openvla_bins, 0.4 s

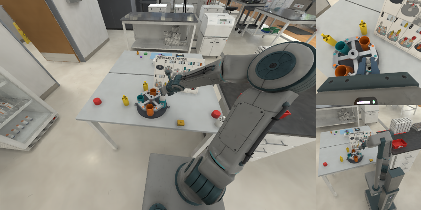R 37 -97 753, -33 7 94, 86 -39 33, 13. Base. Head 6 50. Camera 689, 0 -64 -76

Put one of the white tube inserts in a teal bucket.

128 145 147 128 129 127 0 128 128 128 128 128
